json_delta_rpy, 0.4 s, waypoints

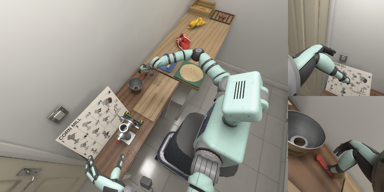R 642 -229 116, 8 -4 -100, 99 12 7, 44, tips 12 11 104, 18 68 105, 3 68 105. L 370 419 515, 61 -61 -50, -77 -60 -22, 81, tips 13 10 103, 18 -89 104, 3 -89 105. Base. Camera 244 391 982, 27 -43 -86, -85 -53 0

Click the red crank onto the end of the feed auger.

{"right": {"position": {"x": 23.2, "y": -37.7, "z": -41.6}, "rotation": {"roll": -10.4, "pitch": 2.9, "yaw": -9.2}, "grip": 0.55, "thumb": {"thumb_x": 0.1, "thumb_y": -0.3, "thumb_z": 0.0}, "index": {"index_x": 0.0, "index_y": 0.1, "index_z": 0.0}, "middle": {"middle_x": 0.0, "middle_y": 0.1, "middle_z": 0.0}}, "left": {"position": {"x": -0.2, "y": -0.3, "z": 0.2}, "rotation": {"roll": 0.0, "pitch": 0.0, "yaw": -0.1}}, "base": {"forward": -0.1, "left": 0.1, "turn_left": 0.0}}
